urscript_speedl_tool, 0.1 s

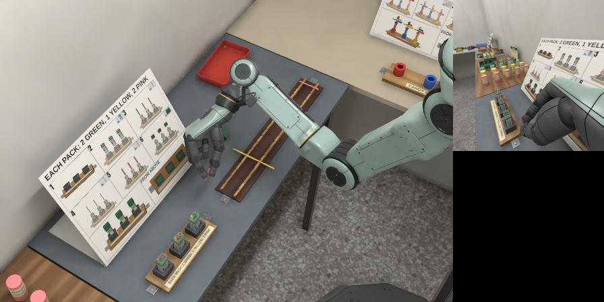R -41 1314 985, 10 77 -63, -98 -5 -21, 0, tips 19 46 148, 23 66 150, 8 53 83, -14 50 74. Base. Camera 1449, 0 78 62, 100 -1 0

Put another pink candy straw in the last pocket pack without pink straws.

speedl(in_tool([0.100, 0.130, 0.064, 0.06, 0.45, 0.30]), a=5)
rq_move(254)
set_thumb([0.000, 0.000, 0.000])
set_index([0.000, 0.000, 0.000])
set_middle([0.000, 0.000, 0.000])
set_ring([0.000, 0.000, 0.000])
set_base([0.000, 0.000, 0.00])
